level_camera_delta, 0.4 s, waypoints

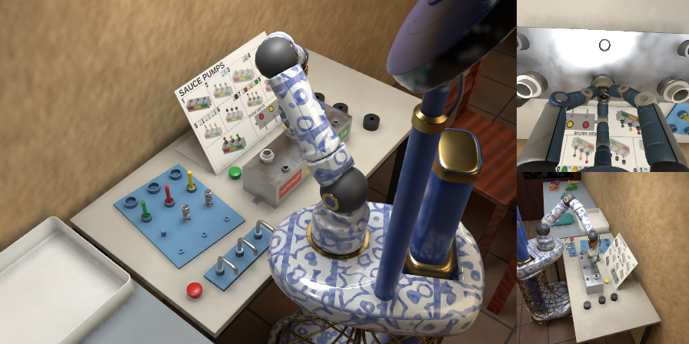R 94 1206 1358, 2 100 -1, -92 1 -38, 19, tips 0 -16 147, 15 10 147, -16 9 147. Base. Camera 2153, -1 72 69, 100 1 0

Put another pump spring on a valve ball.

R488478491500500500518t500488500i509505500m490506500 B500500500
